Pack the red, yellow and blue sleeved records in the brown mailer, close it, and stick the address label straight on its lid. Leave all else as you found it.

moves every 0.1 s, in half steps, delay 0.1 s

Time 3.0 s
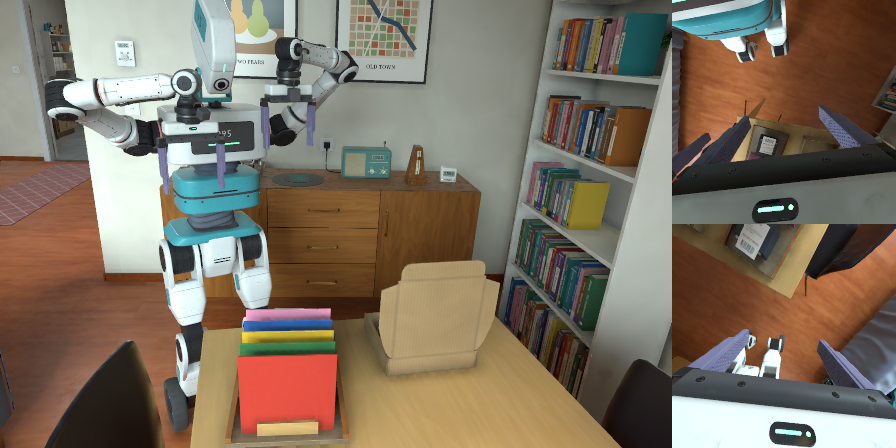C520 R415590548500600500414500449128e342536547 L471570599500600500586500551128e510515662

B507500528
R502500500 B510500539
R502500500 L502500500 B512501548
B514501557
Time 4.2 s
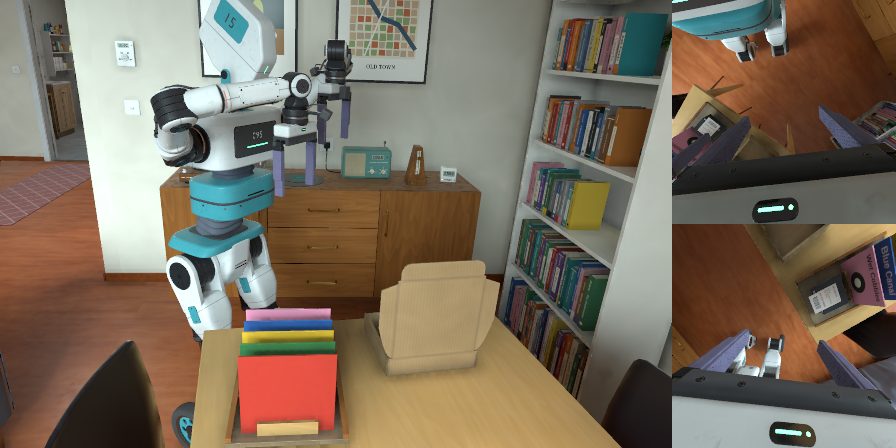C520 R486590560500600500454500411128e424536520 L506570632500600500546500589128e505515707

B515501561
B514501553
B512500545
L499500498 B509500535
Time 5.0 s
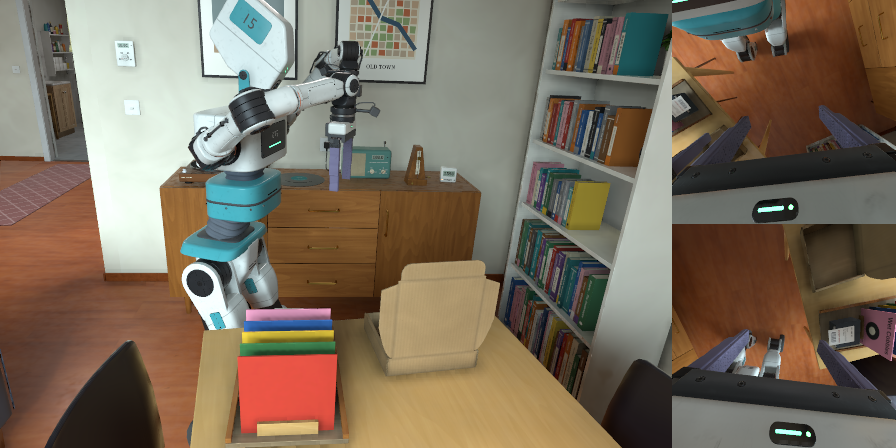C520 R510590575500600500474500403128e457536522 L514570650500600500526500597128e497515722

L500500498 B518500497
B528500497
B537500496
R502502500 B544500495
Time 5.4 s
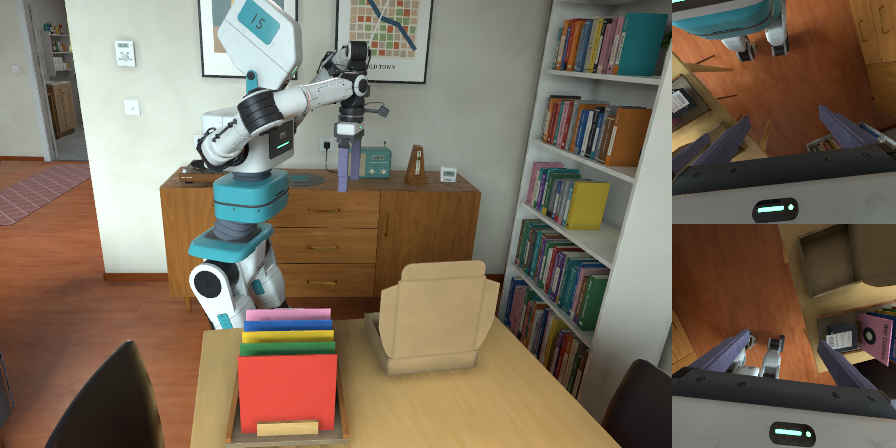C520 R517590571500600500473500404128e463536520 L523570646500600500527500596128e504515719

B551500494
B557500494
B562499493
B565499493
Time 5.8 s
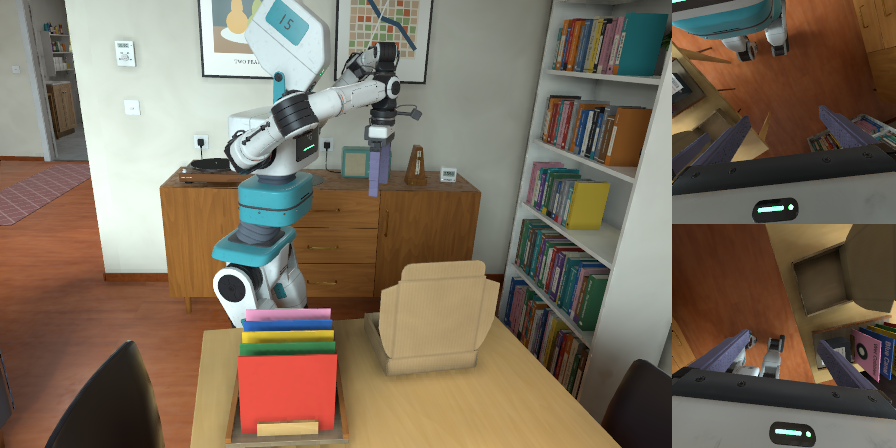C520 R539590563500600500471500404128e482536513 L545570638500600500529500596128e527515712

B566500493
B567500493
B566499492
B564499492
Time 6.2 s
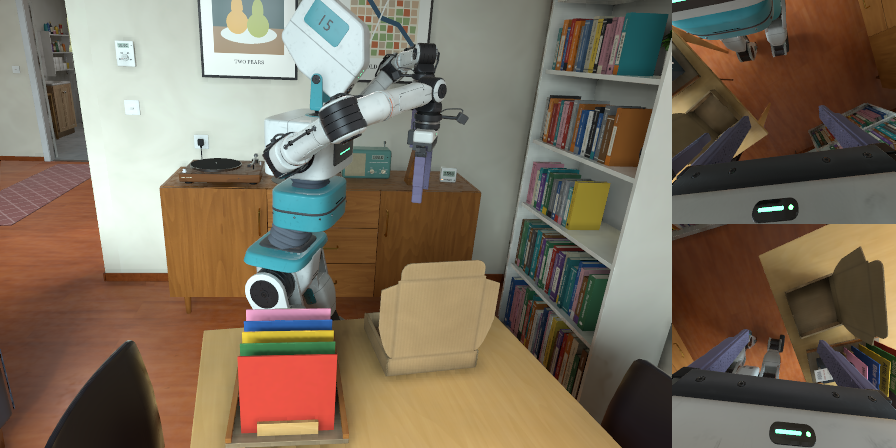C520 R566590553500600500469500405128e508536504 L574570627500600500531500595128e557515701

B561500493
B556500494
B550500495
B543500495
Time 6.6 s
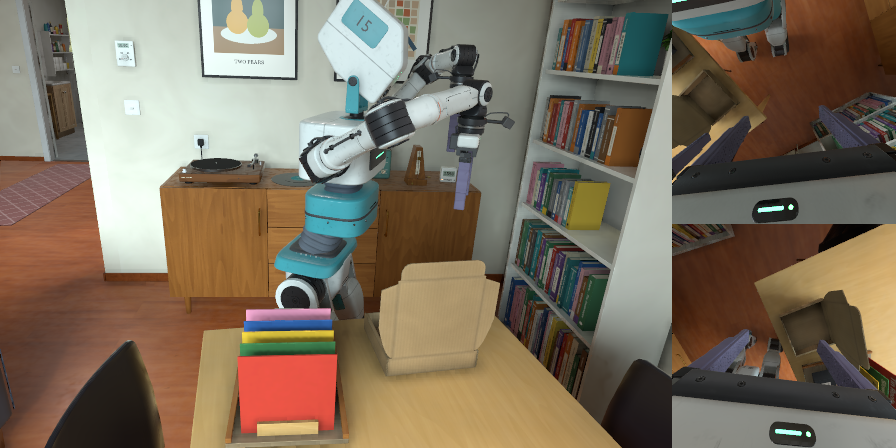C520 R592590541500600500467500406128e536536493 L602570616500600500533500594128e590515689

B536500496
B527500497
B518500498
B508500499
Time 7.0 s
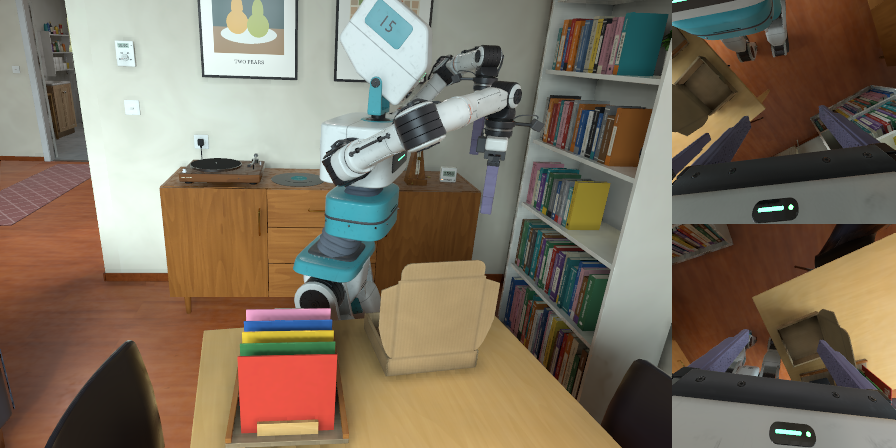C520 R603590536500600500466500406128e547536488 L614570610500600500534500594128e603515684

B502500497
B500500490
B501500480
B503499470
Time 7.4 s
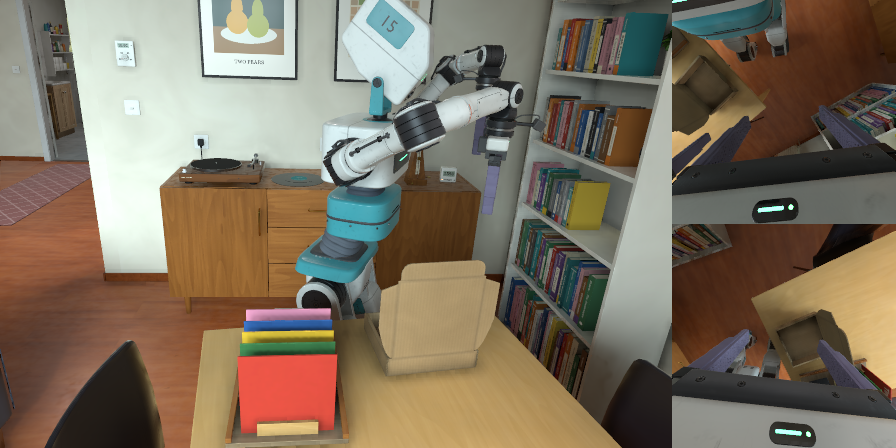C520 R601590534500600500463500407128e544536487 L614570608500600500537500593128e605515681

R499500496 L500500498 B504499462
B505500454
B506500446
L500500500 B506500440
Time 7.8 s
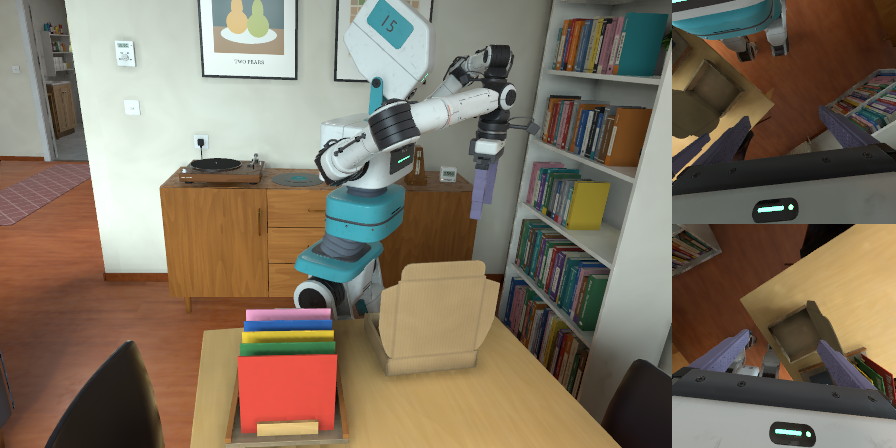C520 R593590524500600500453500412128e533536485 L615570596500600500547500588128e613515672

B506500434
L499500498 B507500429
B507499426
B507499423
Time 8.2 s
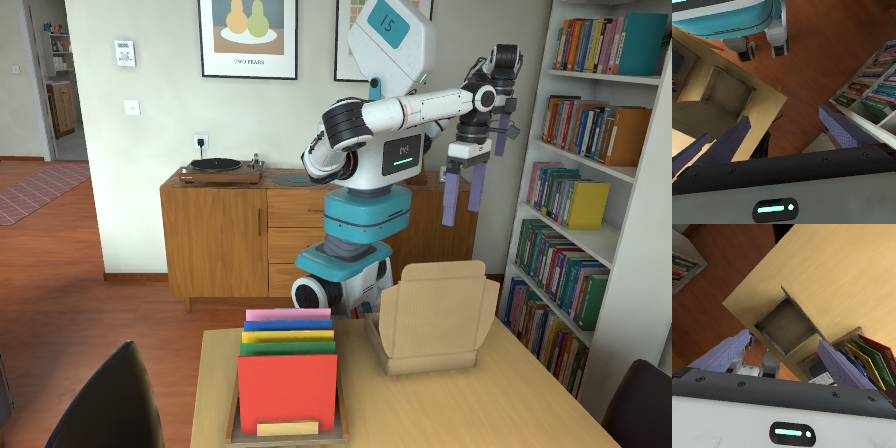C520 R576590509500600500435500424128e510536484 L613570575500600500565500576128e626515651

R498500500 B508500421
B508500421
B507499422
B507499424
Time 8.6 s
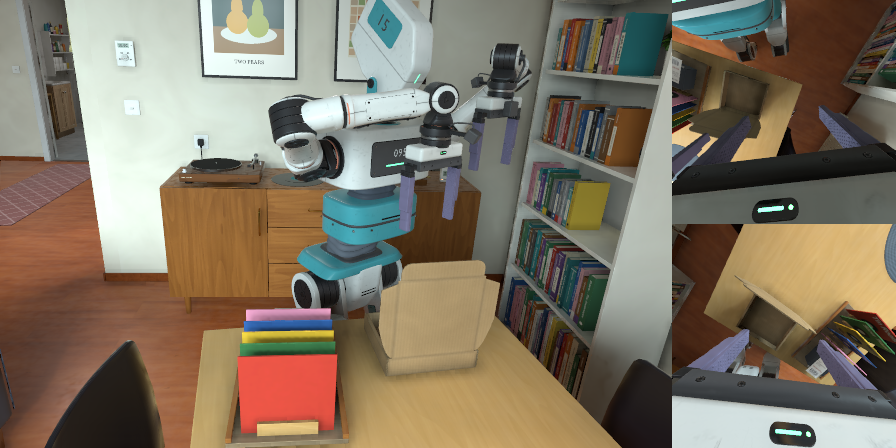C520 R554590497500600500419500442128e483536488 L605570552500600500581500558128e636515622

B507500426
B507500430
B506499436
B506499442
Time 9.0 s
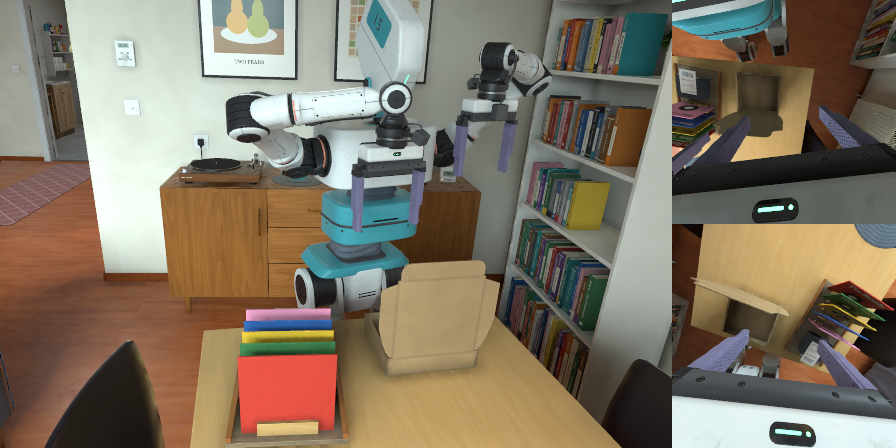C520 R530590491500600500408500461128e459536499 L593570534500600500592500539128e639515594

R500500500 B505500448
B504500456
B503500465
R502500500 B502500473
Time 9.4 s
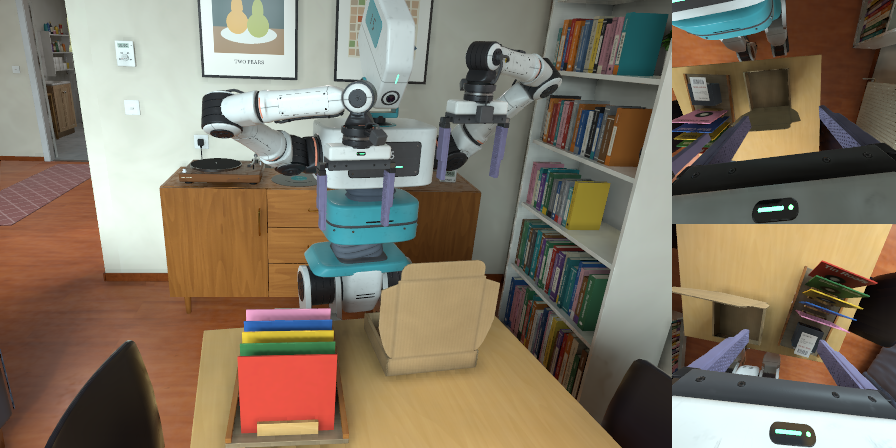C520 R514590490500600500403500476128e444536509 L582570523500600500597500524128e637515574

L502500500 B502500482
R502500500 B501500492
hold
hold
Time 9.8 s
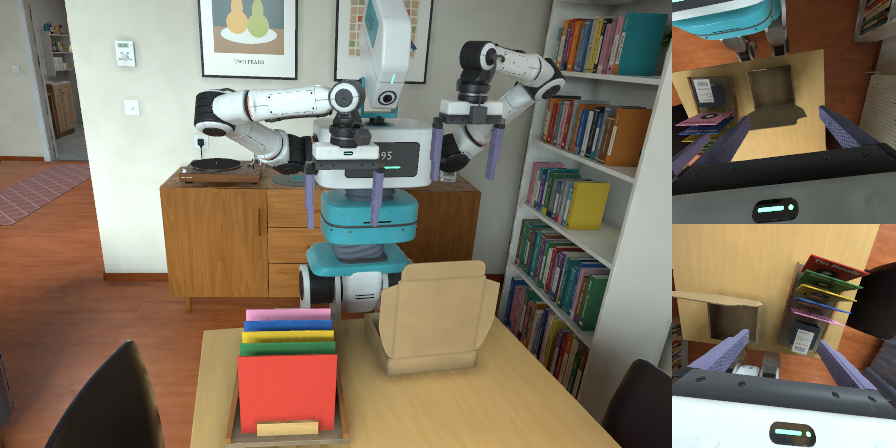C520 R510590490500600500402500480128e439536514 L579570520500600500598500520128e636515567

hold
L500500500
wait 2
R493506488500512500494
R486514472500522500486
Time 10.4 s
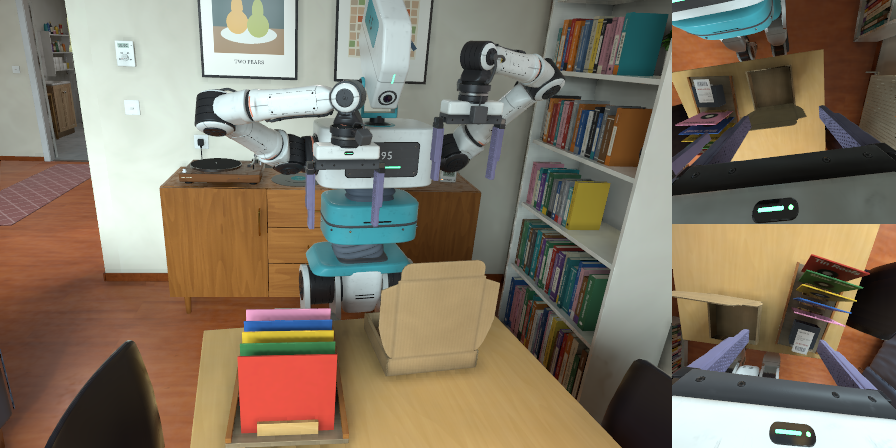C520 R510590491500600500402500480128e440536513 L579570520500600500598500520128e636515568

R480518462500530500500
R479520460500534500479
R479522460500534500500
R477522460500534502491
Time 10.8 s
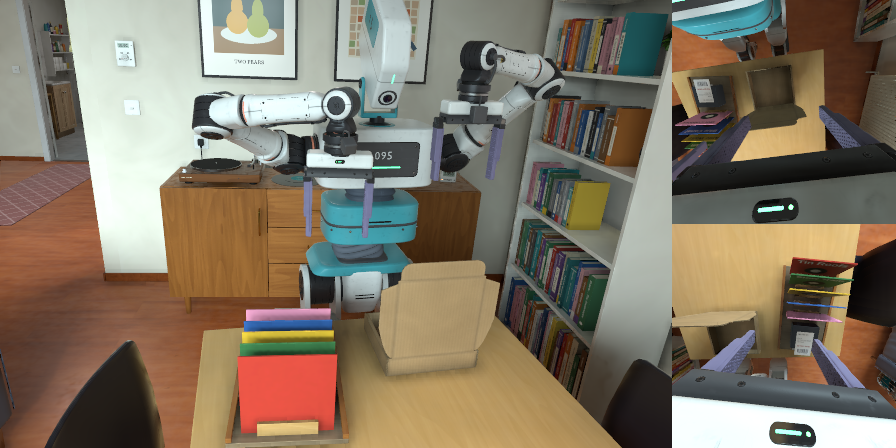C520 R506594483500600500400500501106e438538513 L579570520500600500598500520128e636515568

R477522460500536502500
R479524460500536500492
R479526460500534500500e501506496
R479526460500534500492e503504497
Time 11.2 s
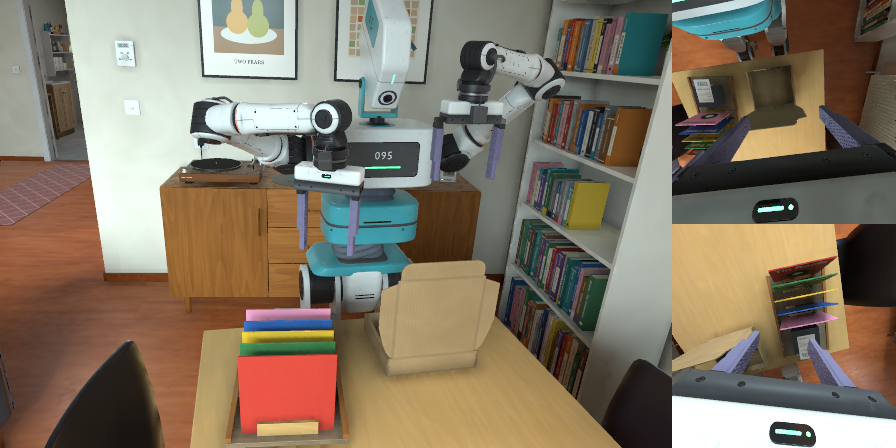C520 R501599474500600501404499528089e437541512 L579570520500600500598500520128e636515568

R481524460500536500500
R479526460500536502492
R479528460500534502500
R480528462500534500492
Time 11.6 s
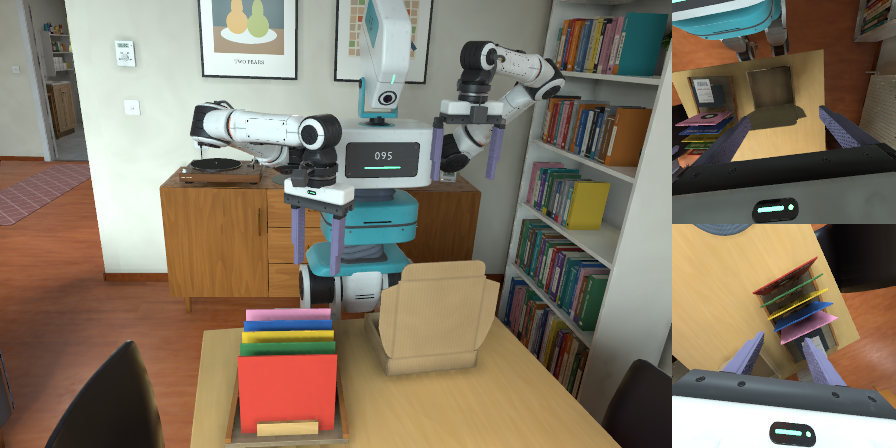C520 R496605465499600502415498553074e438543511 L579570520500600500598500520128e636515568

R480528462500534500500
R478526462500534502491
R480528462500536502500
R482528463498536500492
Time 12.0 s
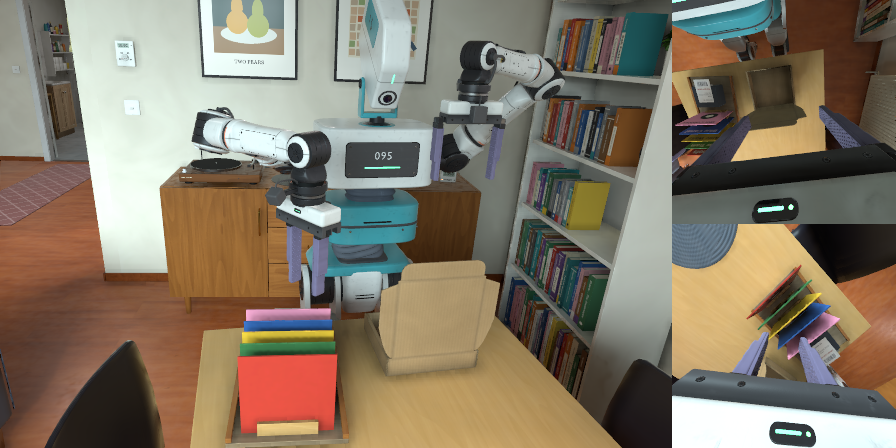C520 R492611457499600503432497574057e440546509 L579570520500600500598500520128e636515568

R480528462498534500500
R480528462500534502492
R480528462500534502500
R482528463500534500492
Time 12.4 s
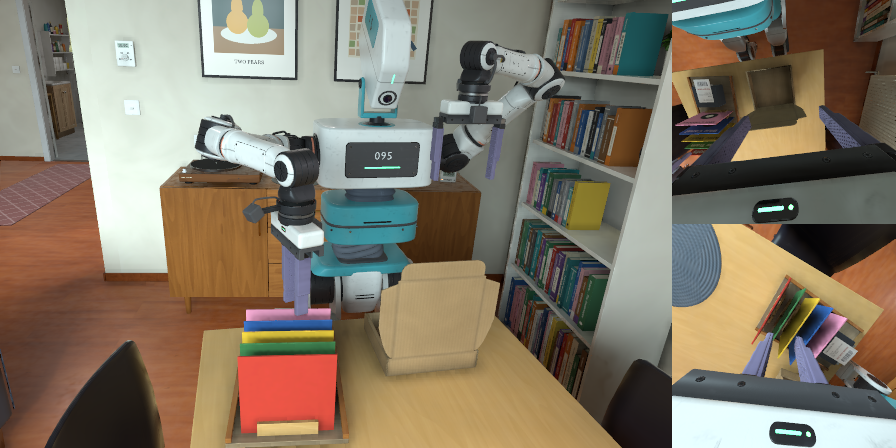C520 R487617449499600503455497589041e442549507 L579570520500600500598500520128e636515568

R482528465500534500500
R482528465500534502494e521510491
R483524469500530502500
R488518474498526500500
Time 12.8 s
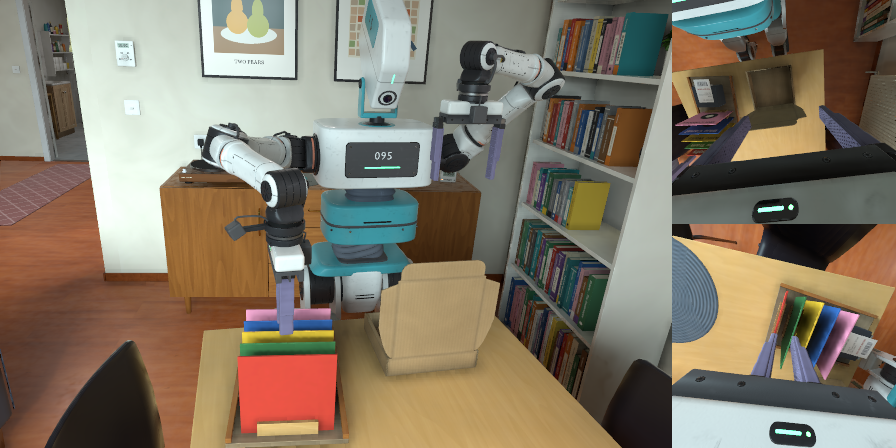C520 R483624441499600504480496598027e447553504 L579570520500600500598500520128e636515568

R493512486498514500500
R497504495
hold
R500498500500500500500
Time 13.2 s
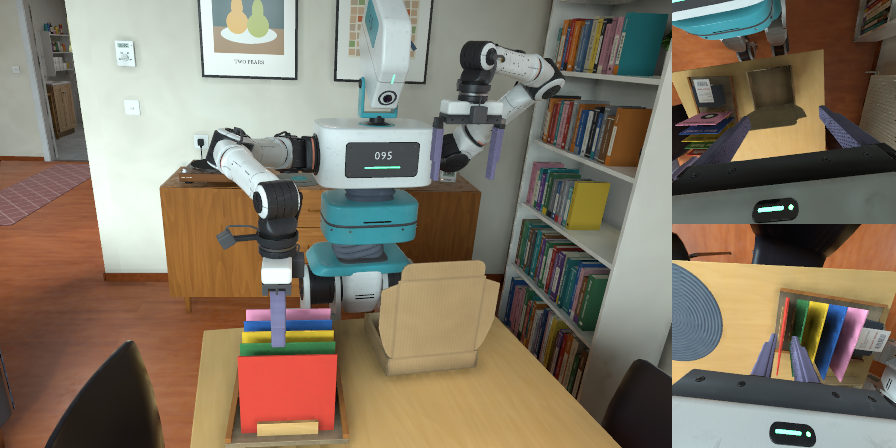C520 R481626437500600503492497600027e449554503 L579570520500600500598500520128e636515568

hold
hold
R515518499
R527538498500498500500
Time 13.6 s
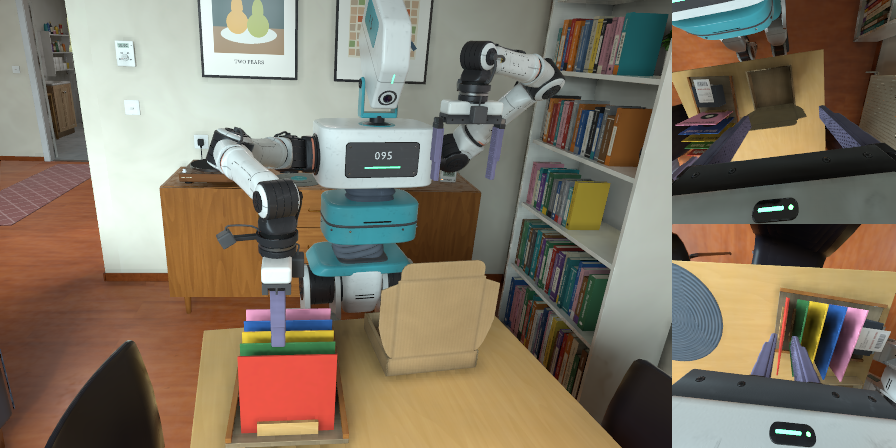C520 R482628437500600503492497600027e449555502 L579570520500600500598500520128e636515568

R523552499
R510556500
R501550502
R501538502
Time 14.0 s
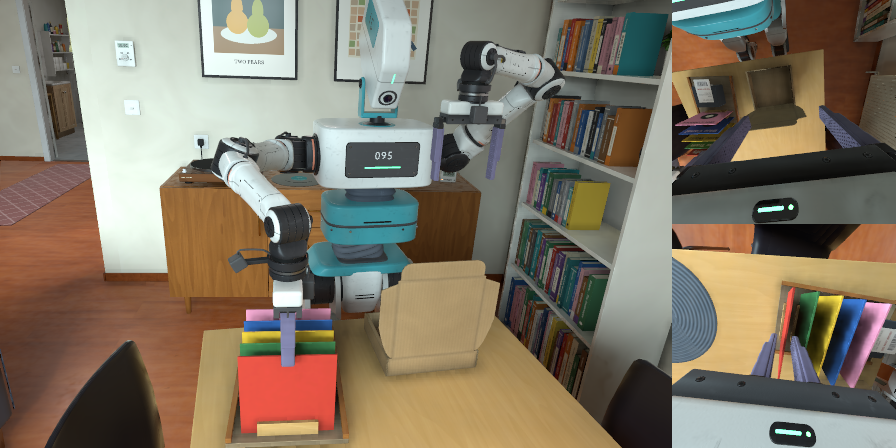C520 R485639437500600504491496600027e451560501 L579570520500600500598500520128e636515568

R500522500
hold
R500500500
R500500502500500500474
